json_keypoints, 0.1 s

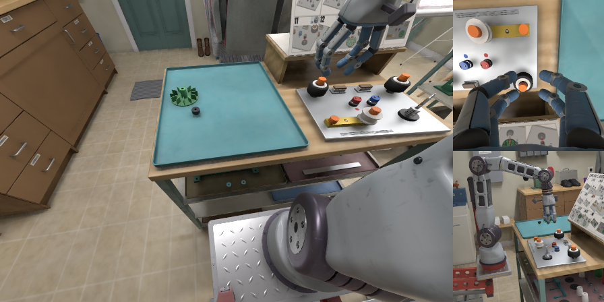R 670 -158 128, 4 -1 -100, 9 100 -1, 36, tips 18 -26 147, 18 26 147, -18 26 147, -18 -26 147. Base. Camera 318 179 317, 57 -9 -81, -16 -99 0
{"arm": {"points": [664.9, -156.4, 248.1, 667.6, -185.7, 128.4, 672.7, -130.0, 128.0], "thumb": [18.4, -26.1, 146.7], "index": [18.4, 25.8, 146.8], "middle": [-18.4, 25.7, 146.6], "ring": [-18.4, -25.7, 146.7]}, "base": [0.0, 0.0, 0.000]}

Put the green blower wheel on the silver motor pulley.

{"arm": {"points": [680.3, -103.6, 241.4, 684.0, -132.2, 121.6, 689.4, -76.2, 121.6], "thumb": [18.9, -26.2, 146.7], "index": [18.4, 25.9, 146.7], "middle": [-18.4, 25.8, 146.6], "ring": [-18.4, -25.4, 146.7]}}
